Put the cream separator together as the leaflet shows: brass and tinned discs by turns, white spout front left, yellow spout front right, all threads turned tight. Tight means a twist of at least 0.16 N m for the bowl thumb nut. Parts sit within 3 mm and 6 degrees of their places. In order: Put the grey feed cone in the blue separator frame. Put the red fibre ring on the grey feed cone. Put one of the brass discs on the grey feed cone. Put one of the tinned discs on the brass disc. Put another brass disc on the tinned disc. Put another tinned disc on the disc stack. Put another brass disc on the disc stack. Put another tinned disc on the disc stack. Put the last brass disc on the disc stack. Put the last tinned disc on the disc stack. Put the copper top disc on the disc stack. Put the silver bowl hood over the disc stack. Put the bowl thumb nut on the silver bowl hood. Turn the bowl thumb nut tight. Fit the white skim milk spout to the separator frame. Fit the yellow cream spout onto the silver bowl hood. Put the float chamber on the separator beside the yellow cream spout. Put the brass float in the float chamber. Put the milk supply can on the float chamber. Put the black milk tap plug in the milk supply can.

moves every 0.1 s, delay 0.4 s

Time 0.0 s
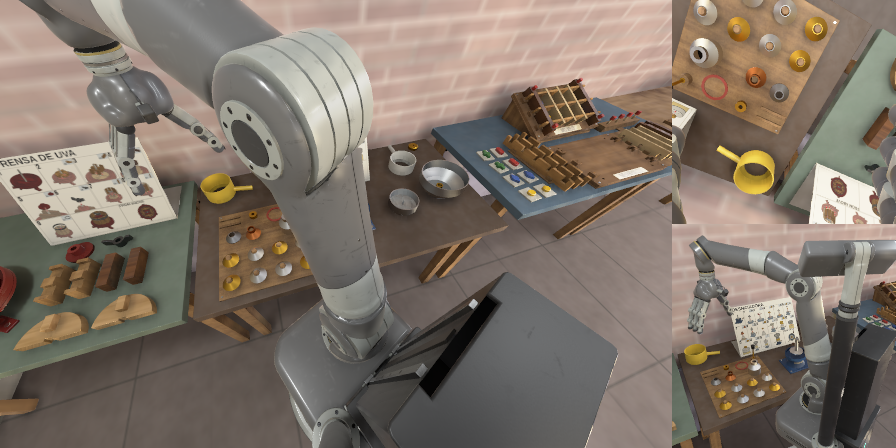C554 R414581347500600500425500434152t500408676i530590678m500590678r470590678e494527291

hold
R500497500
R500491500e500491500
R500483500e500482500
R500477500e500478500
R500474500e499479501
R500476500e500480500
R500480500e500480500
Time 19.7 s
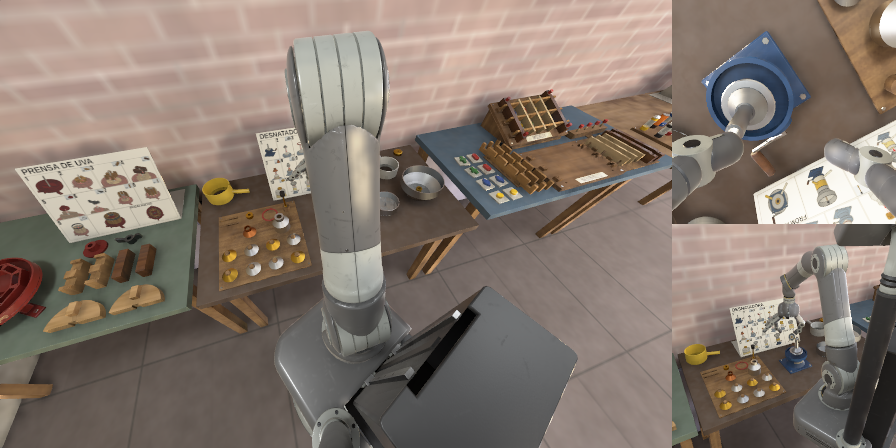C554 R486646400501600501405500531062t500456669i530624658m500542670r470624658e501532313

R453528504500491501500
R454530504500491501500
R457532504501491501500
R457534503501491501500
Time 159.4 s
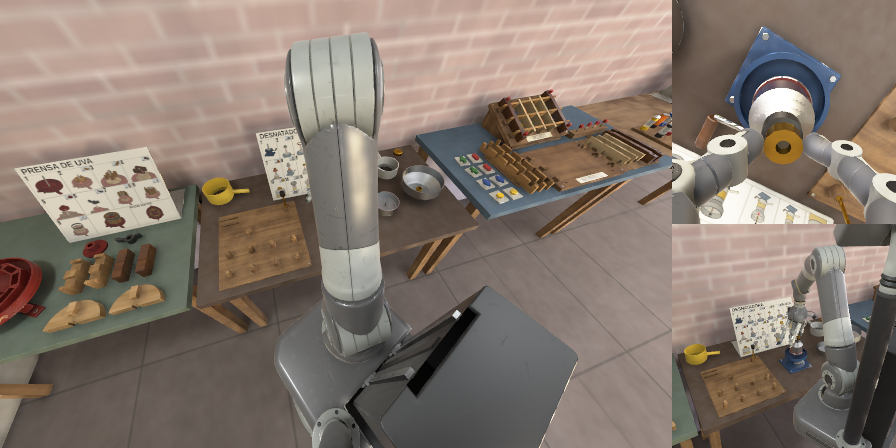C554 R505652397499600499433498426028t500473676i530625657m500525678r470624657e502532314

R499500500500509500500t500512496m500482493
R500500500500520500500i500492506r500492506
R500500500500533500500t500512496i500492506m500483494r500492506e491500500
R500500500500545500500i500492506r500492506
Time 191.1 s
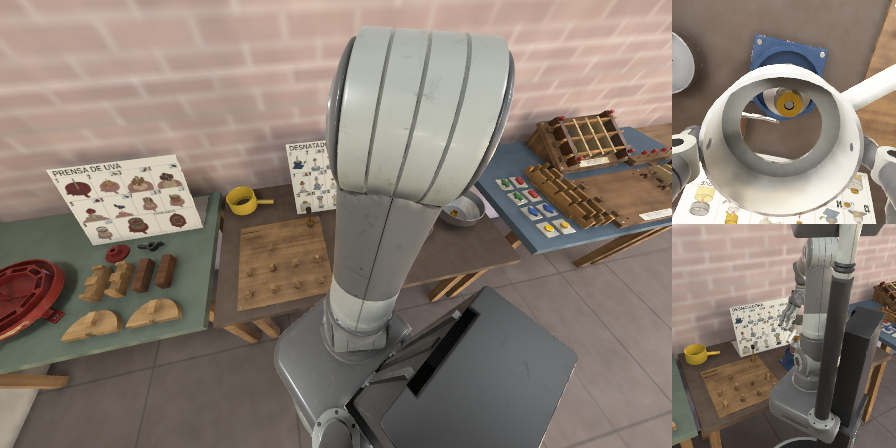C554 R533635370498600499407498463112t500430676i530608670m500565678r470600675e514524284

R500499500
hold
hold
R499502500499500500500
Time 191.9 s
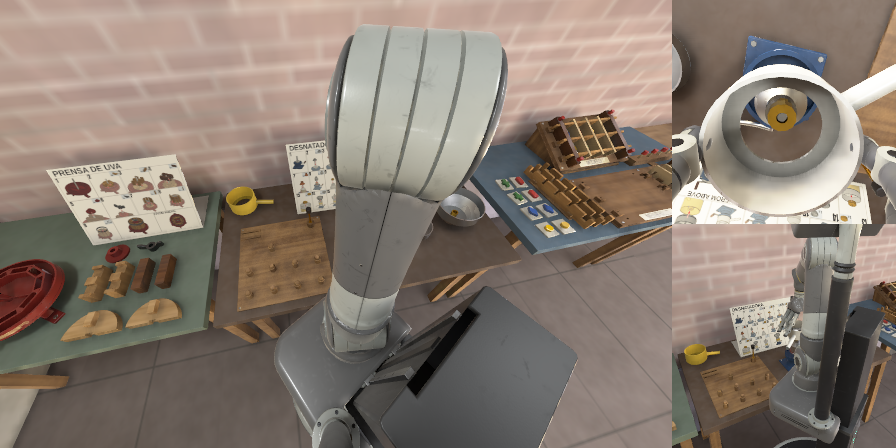C554 R532639370498600499407498462112t500430676i530608670m500565678r470600675e514524285

R500532500
R500536500
R500536499
R500532499
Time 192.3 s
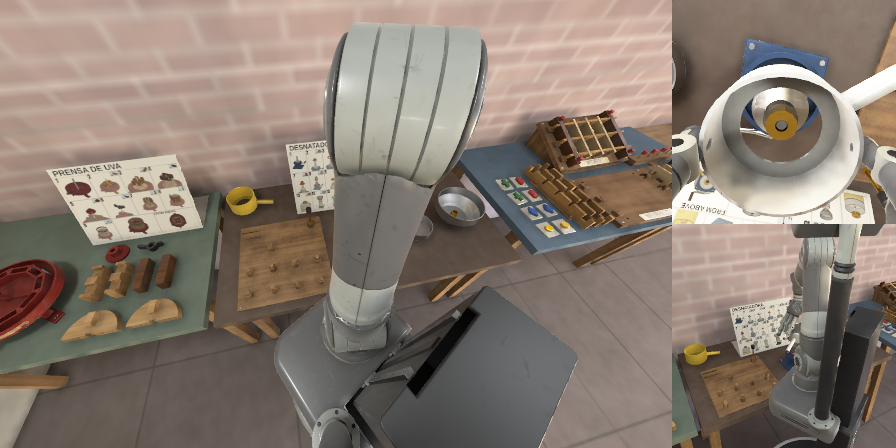C554 R532647370499600496407498462112t500430676i530608670m500565678r470600675e514525292

R500527500
R500520499
R500513499
R500507500
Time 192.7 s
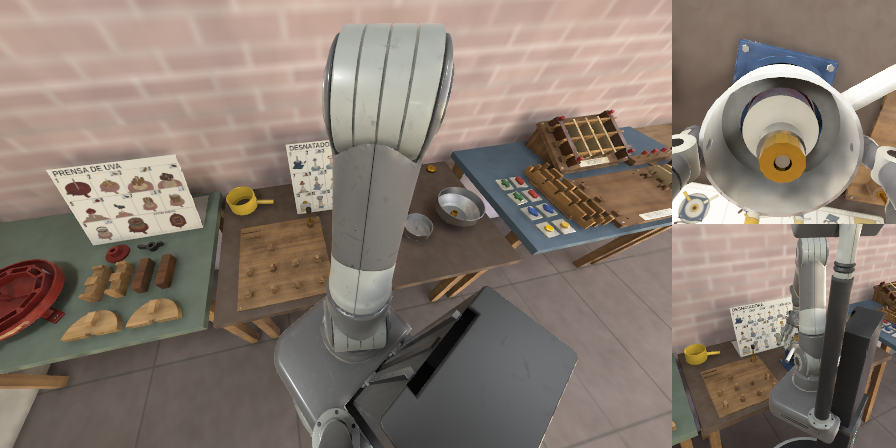C554 R532664370499600496407498462112t500430676i530608670m500565678r470600675e513528302

R500505500
hold
hold
hold
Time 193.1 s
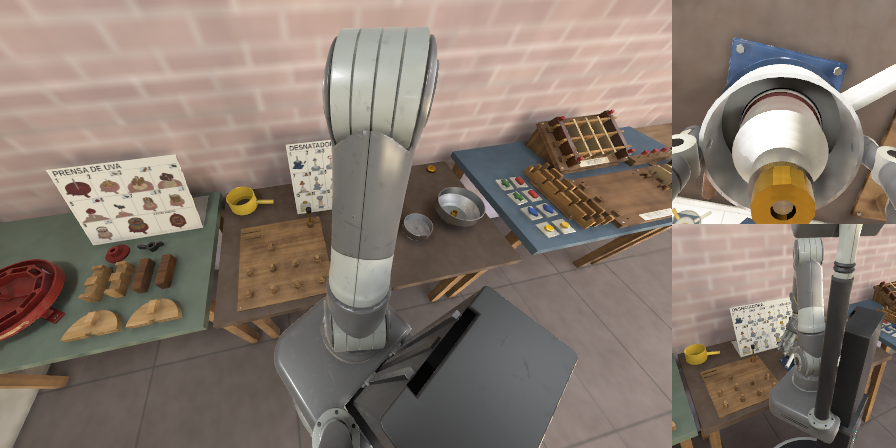C554 R532670370499600496407498462112t500430676i530608670m500565678r470600675e513529307

hold
R500500500t500508501m500488501
Rt500499500m500500501
Rt500498500m500501500
Rt500497500m500502500
Rt500497500m500503500
Rm500502500
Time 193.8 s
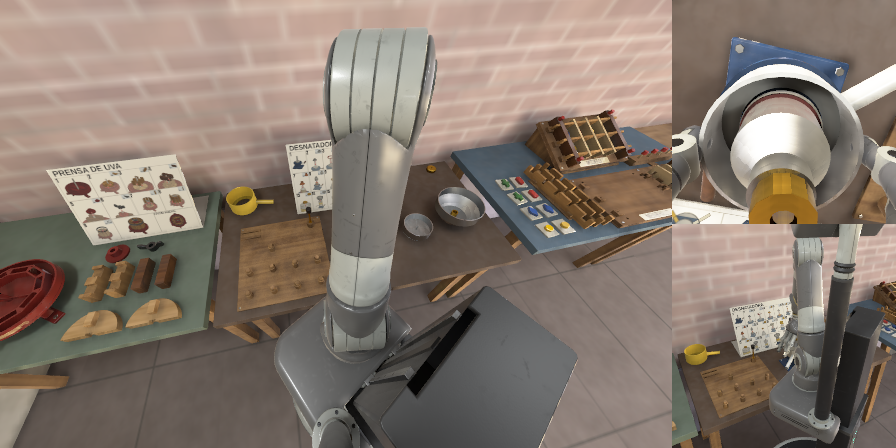C554 R532671370499600496407498462116t500427676i530608670m500567678r470600675e513529308

Rt500499500i500502499m500502500r500503498
Rt500501500i500508494r500514491
R500497500t500495500i500507495m500507500r500519488
R500492500i500513490m500507500r500516489
R499482500500502500500r500513490
R496471502500504500500i500509492
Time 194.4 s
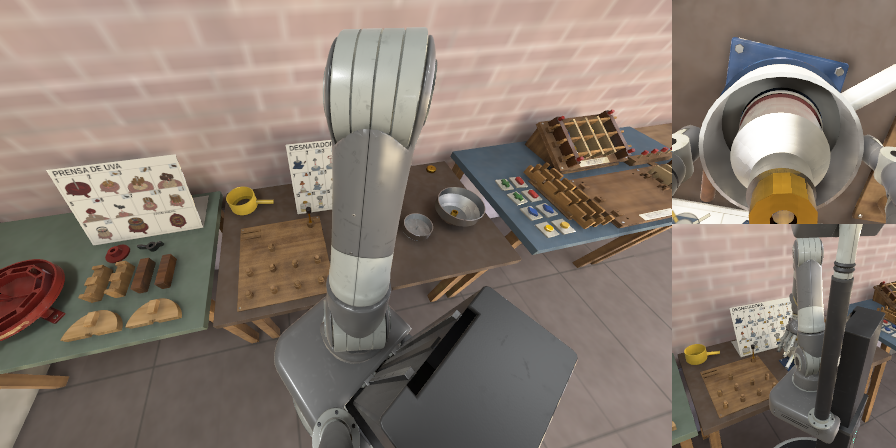C554 R532671370499600496407498462119t500426676i530609670m500569678r470601674e513529308

R488463505500508500500r500506495
R478460508500515500500i500504496
R470462511500523500500i500505496
R464468513500529500500
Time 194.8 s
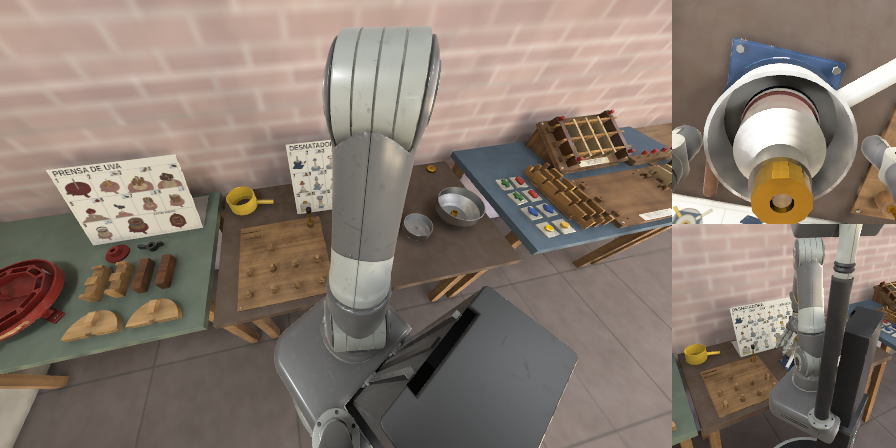C554 R532665370499600497407498464131t500421676i530620661m500575679r470620661e513527301

R460475515499532500500
R458482515499532501500
R457487515500532501500
R456490516500533500500
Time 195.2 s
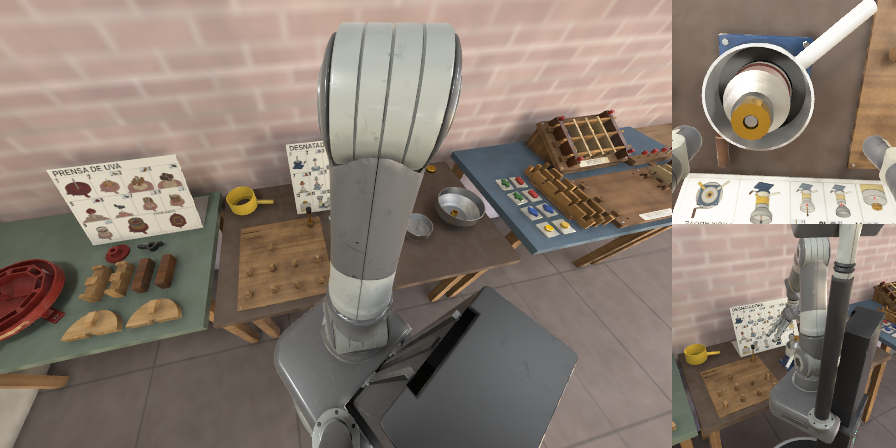C554 R521648374498600498400498491131t500421676i530622660m500576679r470625657e512525292

R455492516500533500500
R455495516501532500500
R455498516501532501500
R455500516501532501500
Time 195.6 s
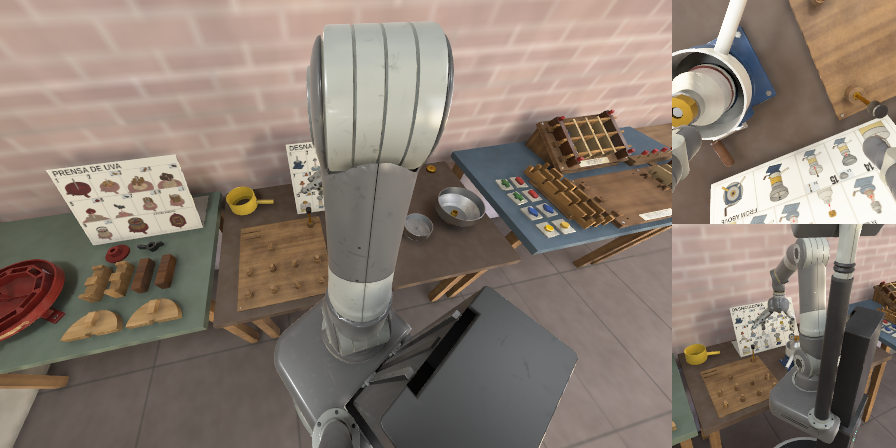C554 R503640380497600499409498541131t500421676i530625657m500576679r470625657e508526295

R455502517501532500500
R455503516501533500500
R455504516501533501500
R456506516500532501500
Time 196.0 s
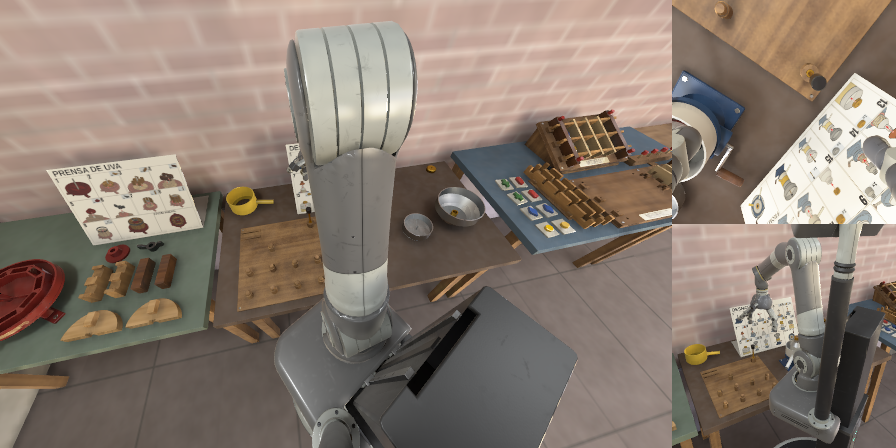C554 R480638389498600500445498583131t500421676i530625657m500576679r470625657e502528301

R456508516500532500500
R456510516501533500500
R456511516501533500500e467517515
R456512516501532501500e465520514
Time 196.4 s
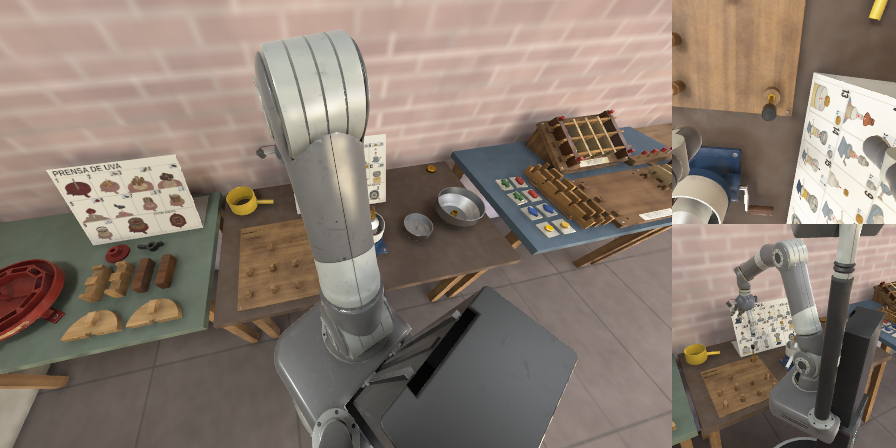C554 R463640395499600502486498599131t500421676i530625657m500576679r470625657e492532310

R457514516501532501500e467522514
R458515515501532500500
R458516515501532500500
R459519515501532500500
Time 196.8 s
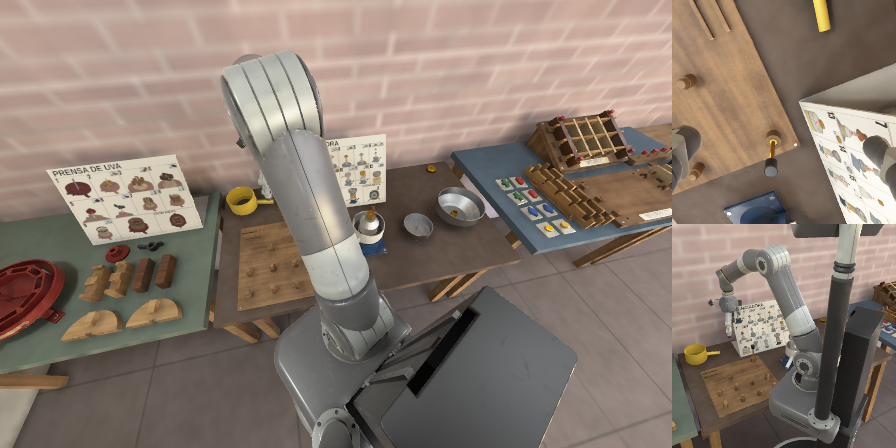C554 R441645403501600501542498591131t500421676i530625657m500576679r470625657e477541317

R460522515500532501500
R460524515500532501500
R461527515501531500500
R462531514501527500500
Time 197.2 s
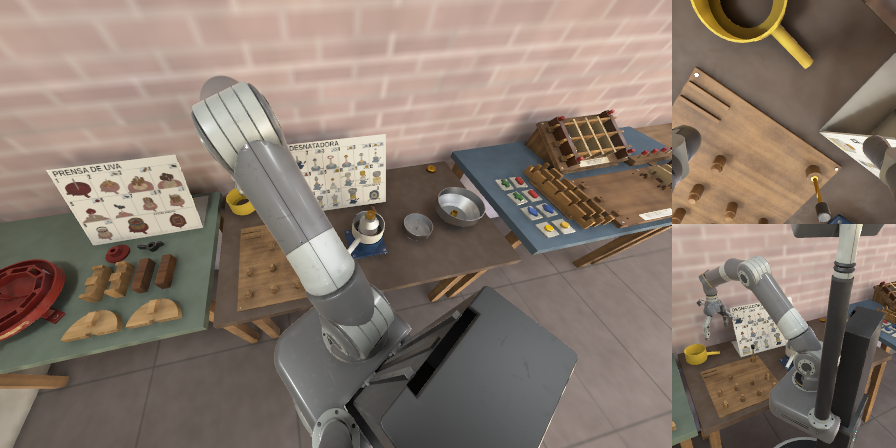C554 R424651409502600501577498564131t500421676i530625657m500576679r470625657e462554324

R467533513501520501500
R474531511501513501500
R482525507501507501500
R489518505
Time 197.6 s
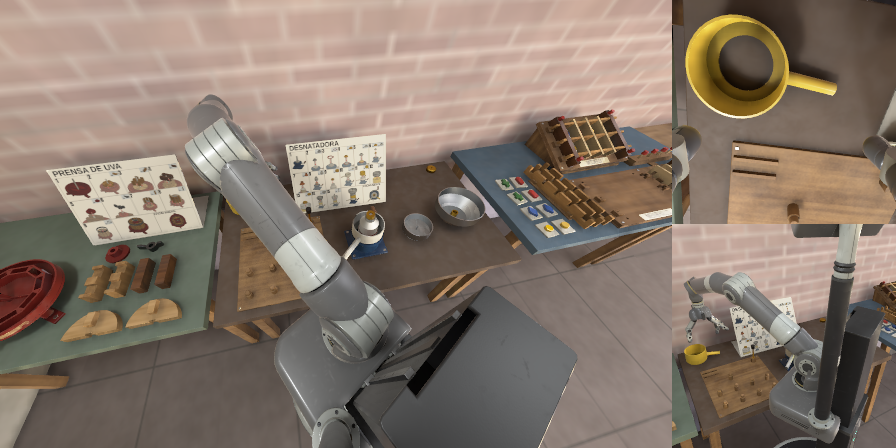C554 R407662415503600500598497521131t500421676i530625657m500576679r470625657e449573332

R496510504
R499504502
R500500500500500501500
R500500500
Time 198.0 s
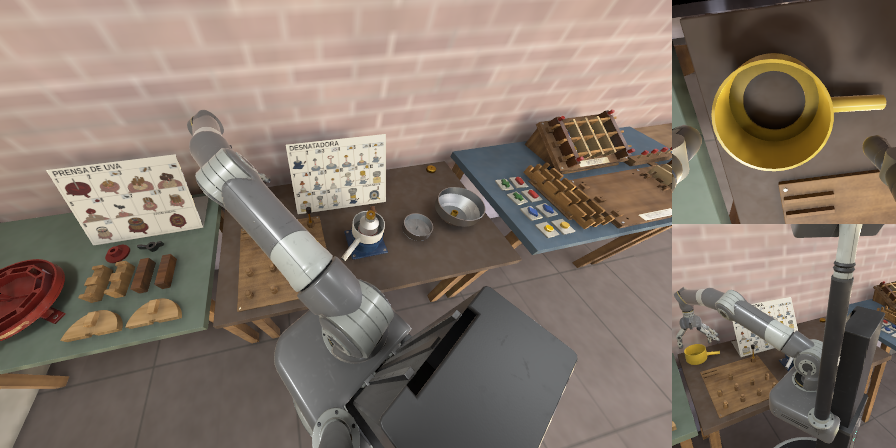C554 R396675419503600500600497503131t500421676i530625657m500576679r470625657e445588337

hold
hold
R500504499
R500509498
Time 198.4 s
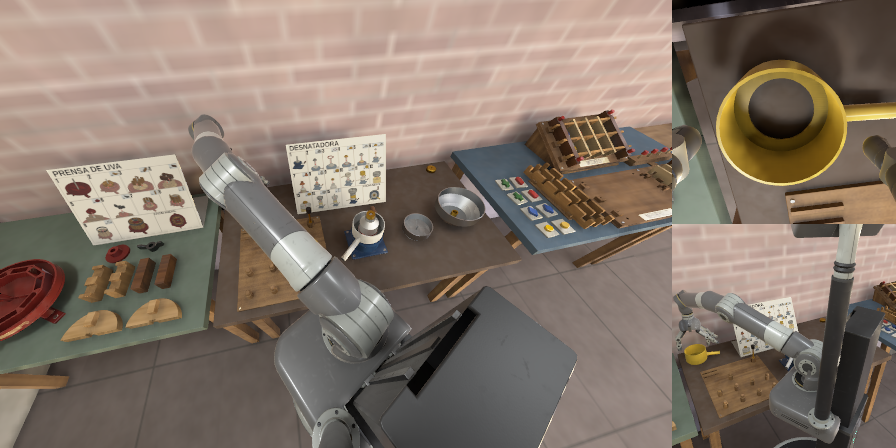C554 R395677419502600500600498503131t500421676i530625657m500576679r470625657e445588337

R500516499
R500520500
R501518500
R500512500
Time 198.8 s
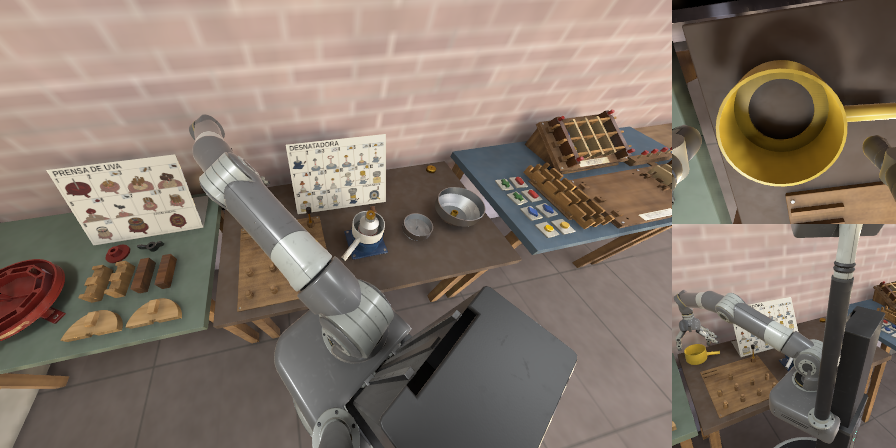C554 R395678419502600500600498503131t500421676i530625657m500576679r470625657e445589337

R500505500
hold
hold
Rt500505500m500497500
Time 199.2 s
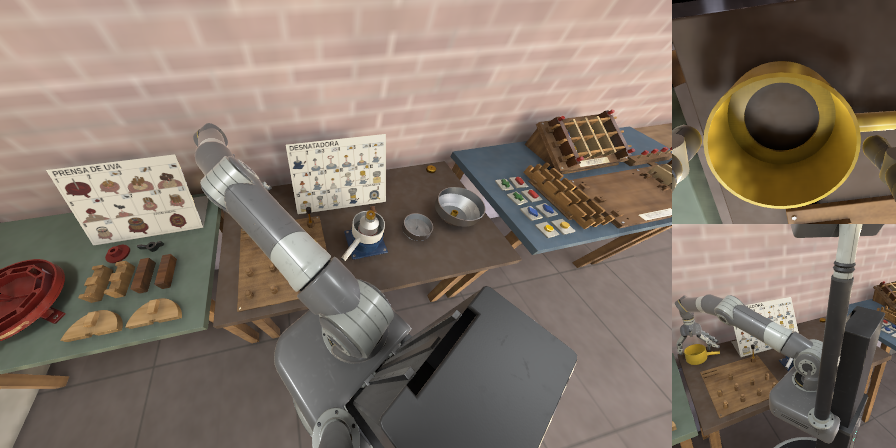C554 R395686419502600500600498503131t500421676i530625657m500576679r470625657e444592338

hold
Rt500505500m500496500
Rt500503500m500496500
Rt500502500
Rt500502500m500496500
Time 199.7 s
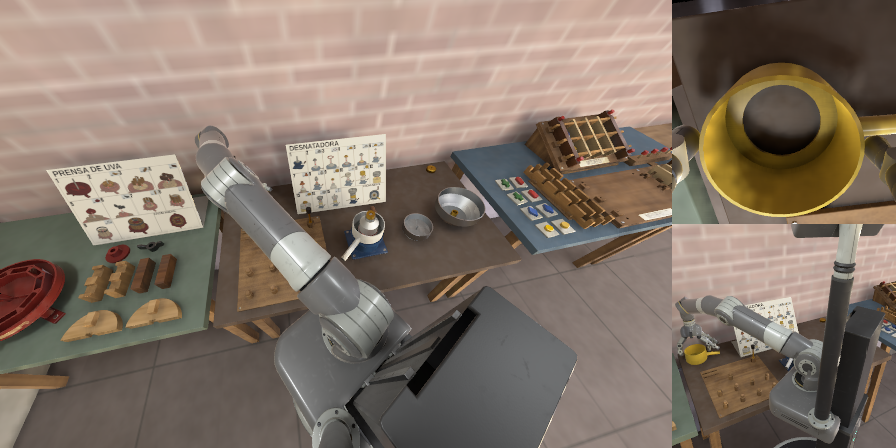C554 R395686419502600500600498503128t500423676i530625657m500575679r470625657e444592338

Rt500503500m500496500
Rt500503500m500496500
Rt500498500m500496500
Rt500501500i500499501
Rt500507501i500496503m500489501r500497502
Rt500514502i500493506m500481501r500493506
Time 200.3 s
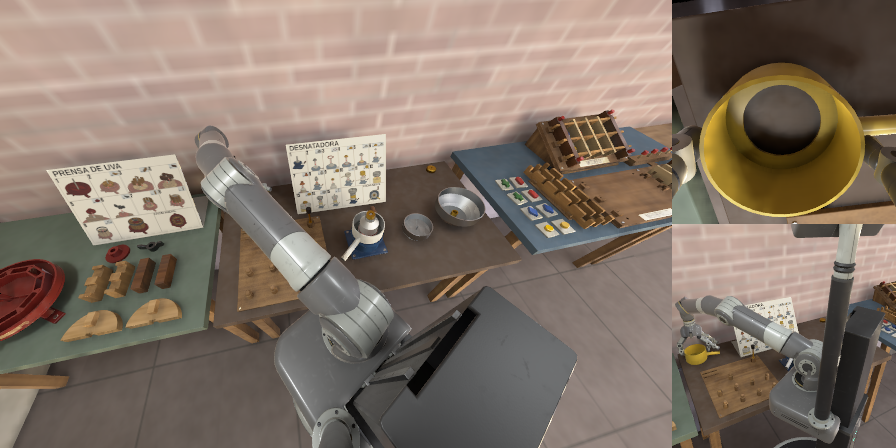C554 R395686419502600500600498503117t500427676i530625657m500567678r470625657e444592338

Rt500515502i500493506m500478501r500492506
Rt500517501i500492506m500477500r500492506
Ri500492506r500492506
Ri500492506r500492505
Ri500492505r500492505
Rt500515501i500492505r500492505
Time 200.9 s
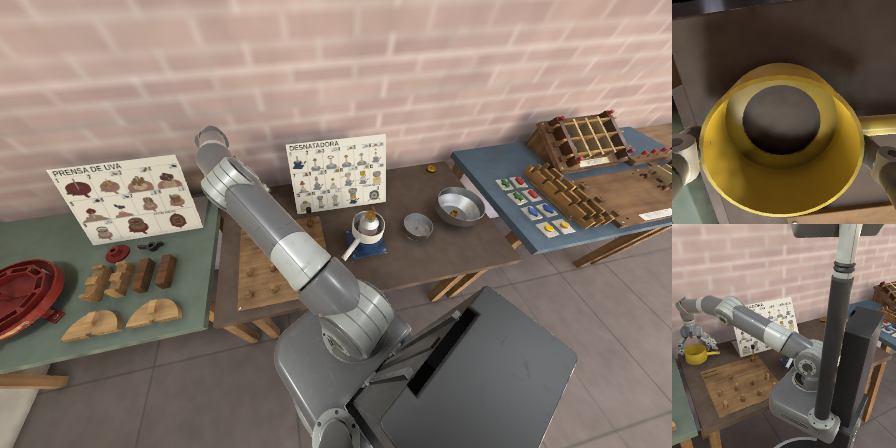C554 R395686419502600500600498503113t500429676i530618663m500566679r470616664e444592338

R500496500i500492505r500492505
R501491500i500492505r500492505
R503481499i500493504r500491504
R508474496
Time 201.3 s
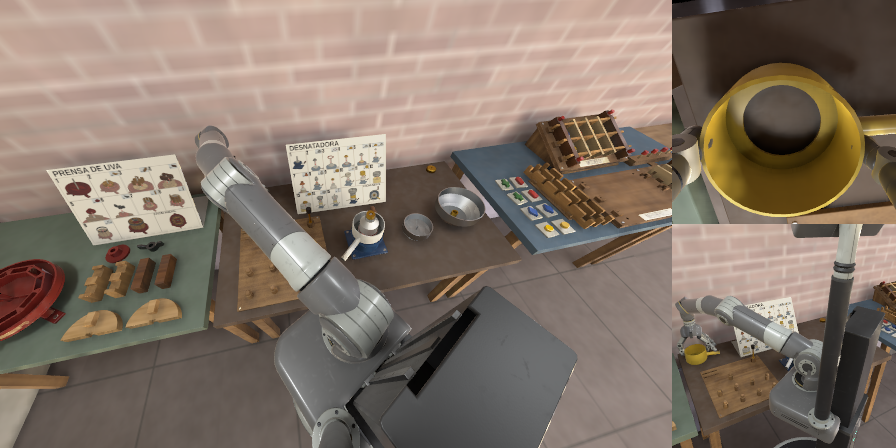C554 R395686419502600500600498503112t500430676i530607670m500566678r470607670e444592338

R518468493500501500500
R529466490500503500500i500498500r500498501
R538466487500505500500
R543469484500506499500i500498501m500477500
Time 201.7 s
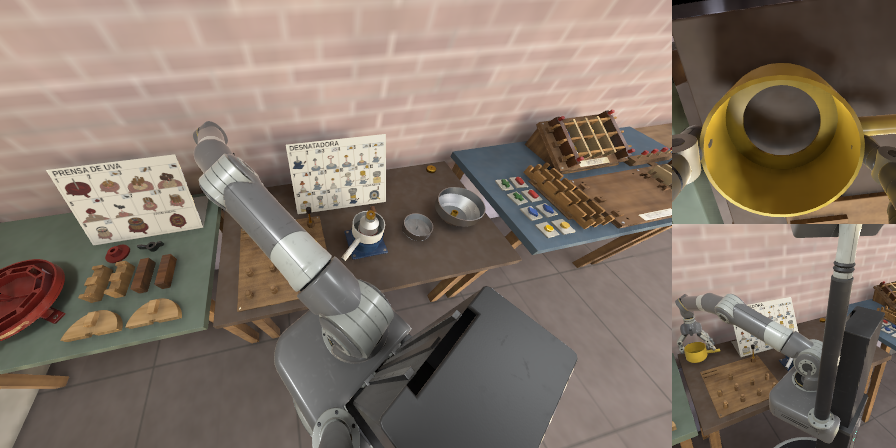C554 R397679418502600500600498503112t500430676i530599675m500566678r470597675e445586336

R545472483499506499500i500497501
R547474483499506499500
R549476483499507499500
R549478482499507499500
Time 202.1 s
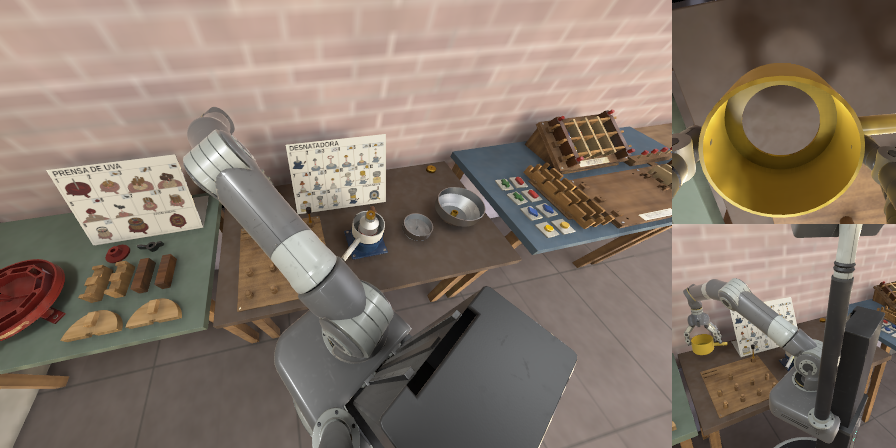C554 R415664412501600501600499495113t500430676i530597675m500566678r470595676e451566327

R549480482499507499500
R549481482499507499500
R550482482499507498500
R551483482499507498500
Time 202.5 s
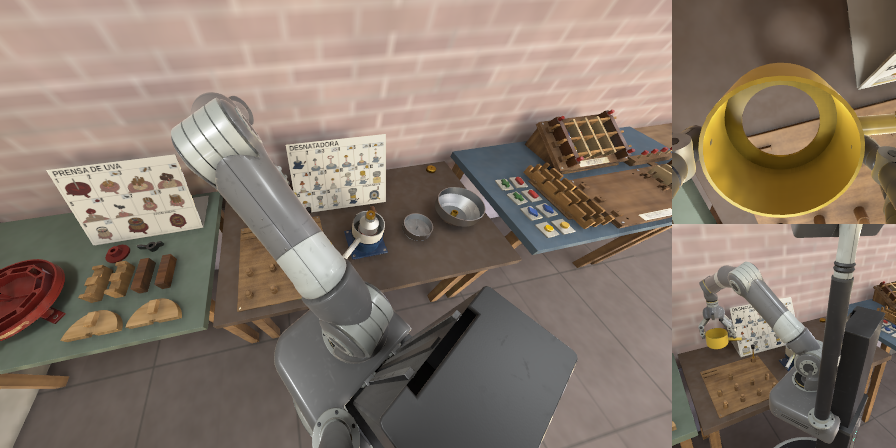C554 R436654404501600500599499485113t500430676i530594676m500566678r470595676e462550318

R551484482499507499500
R552485482499507499500
R552486482500507499500
R552487482500507499500
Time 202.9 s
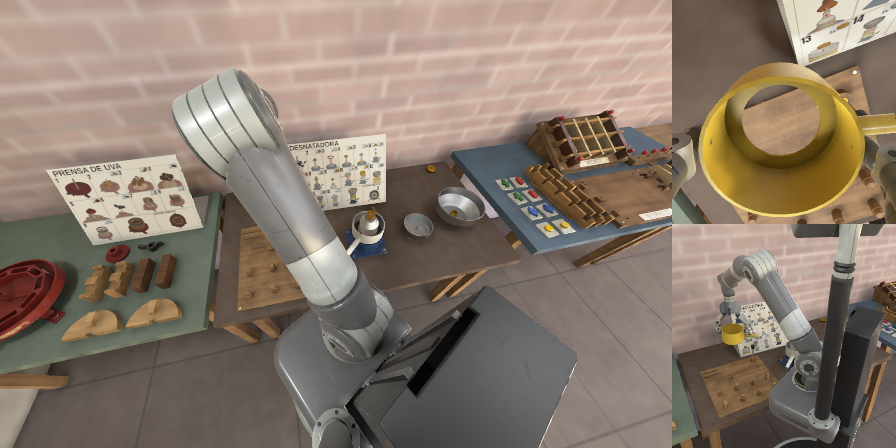C554 R458646396501600500597499475113t500430676i530594676m500566678r470595676e474538309

R553488482499507499500
R552490482499507499500
R552491482499507499500
R553491482499507499500
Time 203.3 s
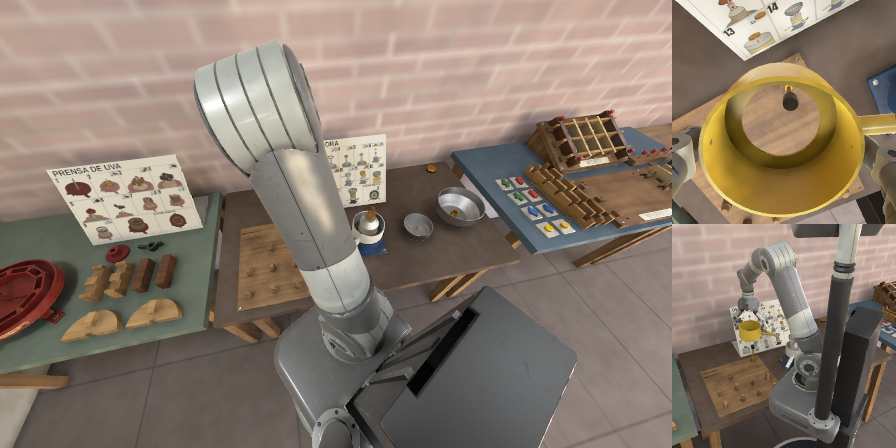C554 R478641389501600500594499466113t500430676i530594676m500566678r470595676e488530300

R553493482499507499500
R552495482499507499500
R550496482500505499500
R545498484500504499500
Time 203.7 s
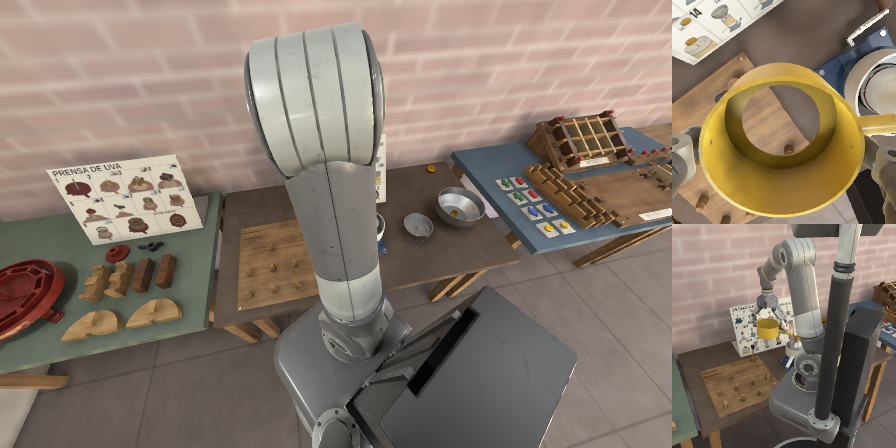C554 R501637381501600500590499456113t500430676i530594676m500566678r470595676e502526292

R537499488
R527500491499501499500
R519500494
R514500495
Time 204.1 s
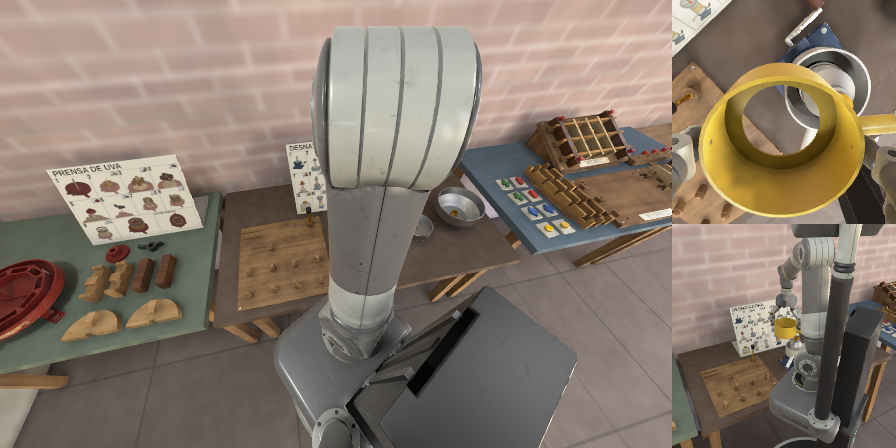C554 R522636373500600500586499449113t500430676i530594676m500566678r470595676e513524285

R507500498
R502500500500501499500
R500500500
hold
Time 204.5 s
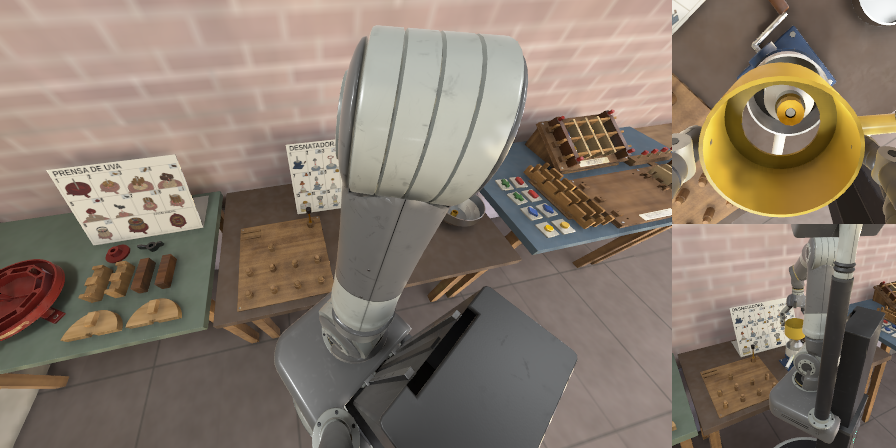C554 R532636370501600499586499448113t500430676i530594676m500566678r470595676e516524283

hold
R501502500
R501506500
R501512500
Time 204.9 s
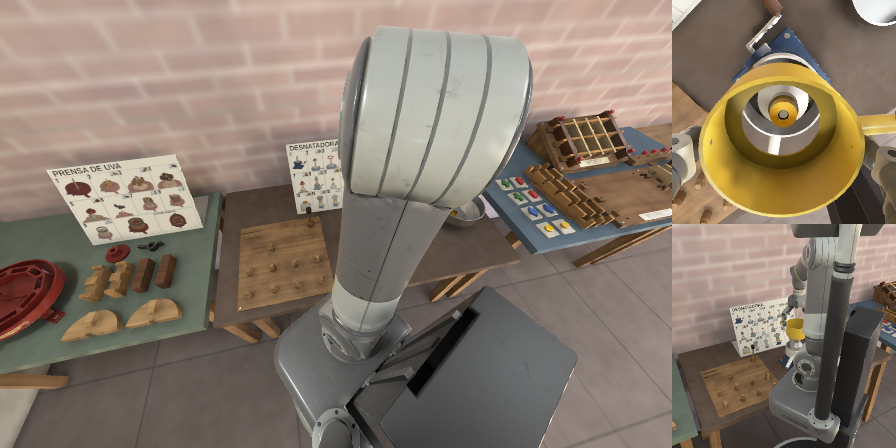C554 R533636370502600499585498447113t500430676i530594676m500566678r470595676e516524283

R500518500
R500523500
R500526500
R500523500
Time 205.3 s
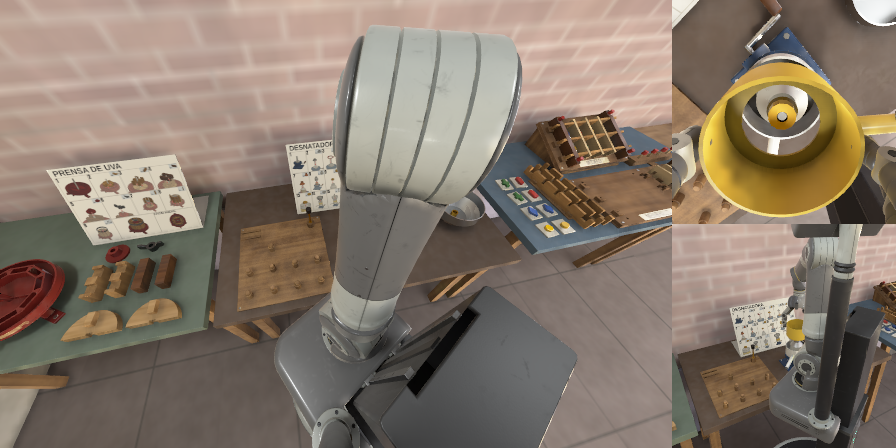C554 R533639370502600499585498448113t500430676i530594676m500566678r470595676e514524285

R500518500
R500513499
R500509500
R500506500
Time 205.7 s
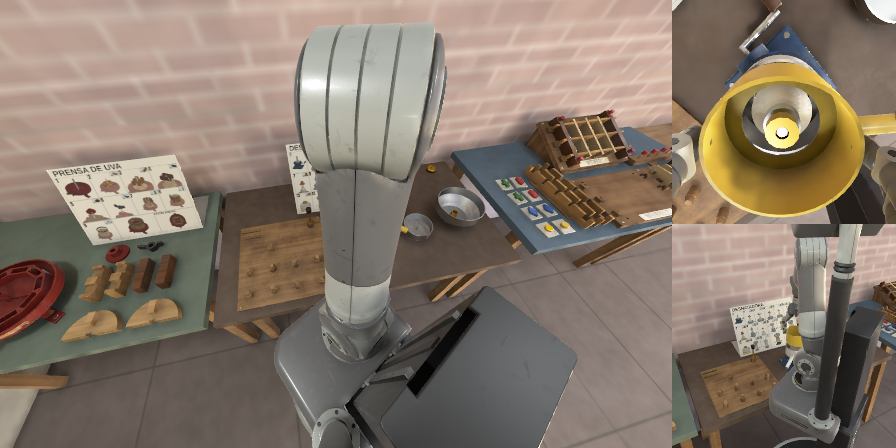C554 R533650370502600499585498448113t500430676i530594676m500566678r470595676e507525292

R500505500
hold
hold
hold
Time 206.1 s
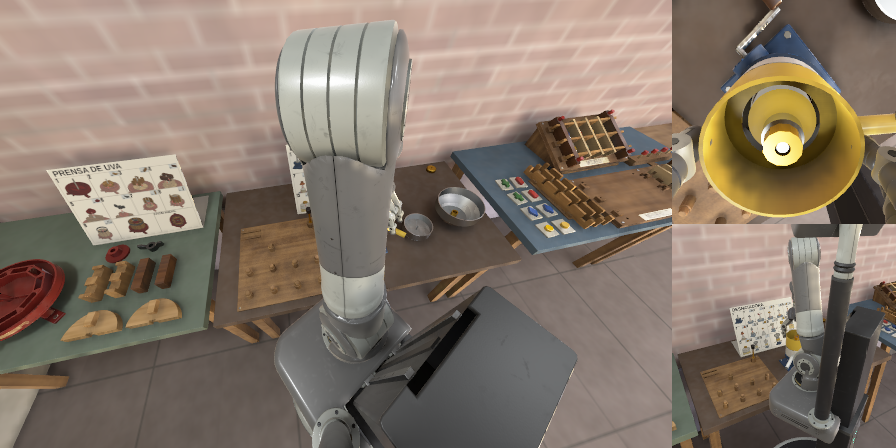C554 R533655370502600499585498448113t500430676i530594676m500566678r470595676e504526296

Rt500512501m500483501
Rt500504500m500494500
Rt500499500m500501500
Rt500498500m500502500
Rt500496501m500503501
hold
Rm500502500
Rt500498500i500514493m500506500r500514493
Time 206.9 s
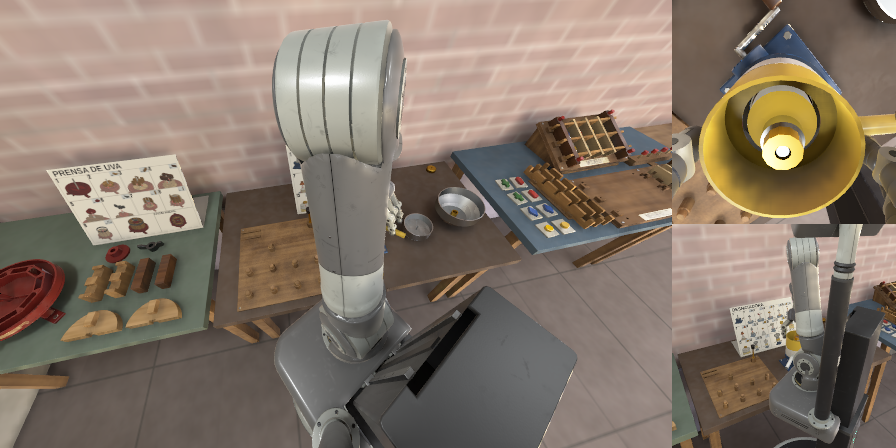C554 R533655370502600499585498448116t500428676i530594676m500568678r470595676e504527297

Ri500517491m500506499r500520489
R500495500t500498499i500521488r500522486
R499488500i500518487r500516489
R494479501500497500500i500513490r500511491
R486472502500493500500t500498500i500509493r500507494
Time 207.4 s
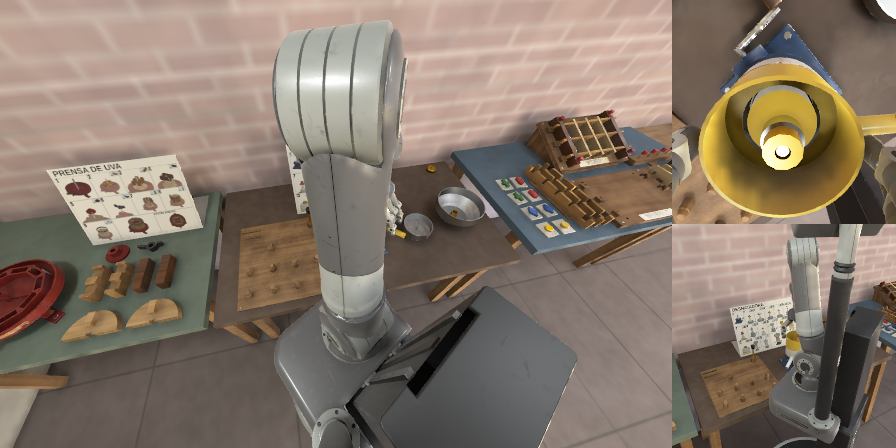C554 R533655370502600499585498448125t500424677i530600674m500573679r470601673e504527297

R472474503500489500500i500505496r500503497
R461480503499487500500r500505496
R457488504499488500500
R460494504500490500500i500502498
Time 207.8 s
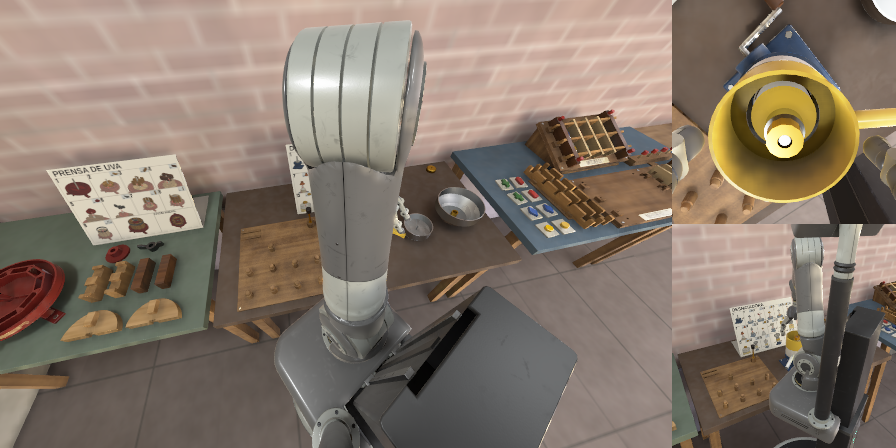C554 R531649370502600499587498450130t500423676i530621660m500576678r470622660e510525289

R471498502500493501500i500504496r500501499
R483499501
R493500501
R498500500500500500500
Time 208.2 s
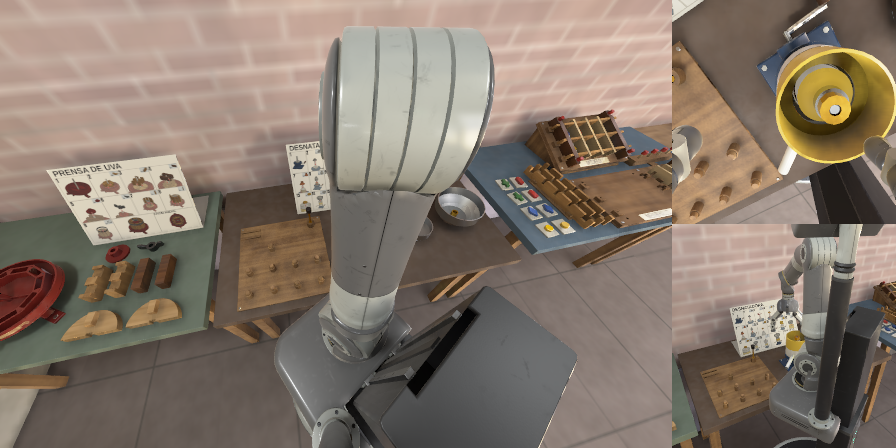C554 R515641371503600500594497466131t500422676i530621660m500576678r470624658e512524285

Ri500503497
hold
hold
B500500505
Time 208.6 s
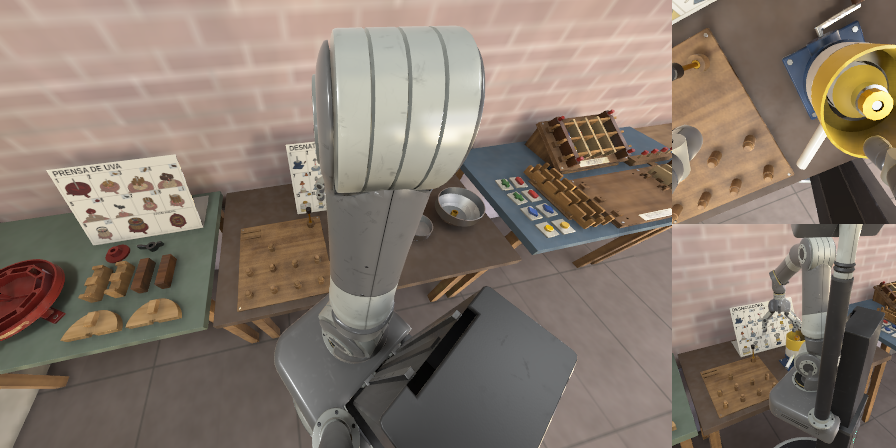C554 R508640372502600500596498471131t500422676i530622660m500576678r470625657e511524285

B500500513
B500500523
Ri500503497 B500500532
B500500541
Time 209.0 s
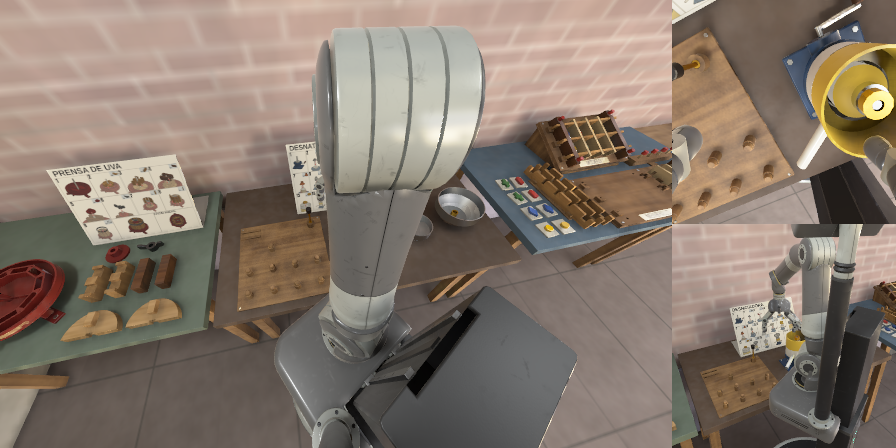C554 R508640372502600500596498471131t500422676i530621660m500576678r470625657e511524285

R499500500 B500500549
R499500500500499500500i500503497 B500500556
B500500562
B500500568
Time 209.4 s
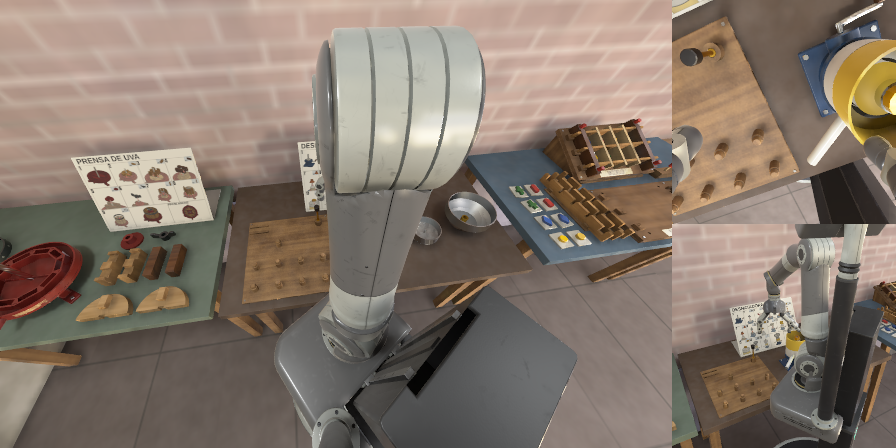C554 R508640372502600500596498471131t500422676i530620661m500576678r470624657e511524285

Ri500503497 B500500573
B500500576
Ri500503497 B500500579
Ri500507494 B500500580
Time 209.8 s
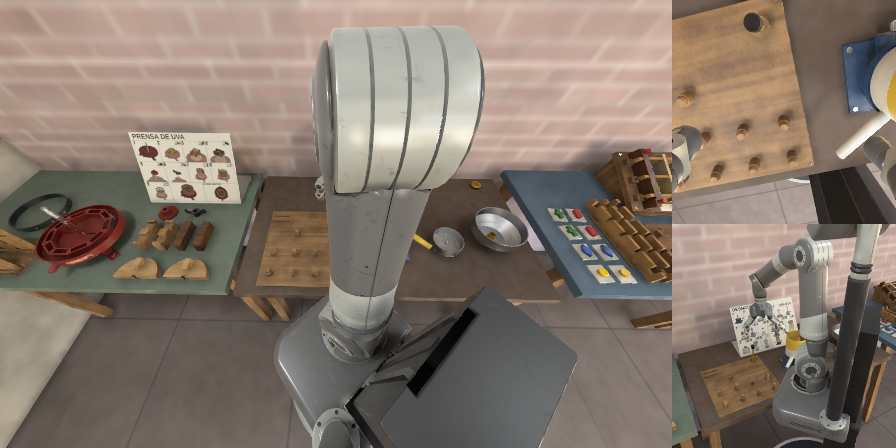C554 R508640372502600500596498472131t500422676i530619662m500576678r470624657e511524285

R499500500 B500500580
B500500579
R500500500i500503497 B500500577
B500500574
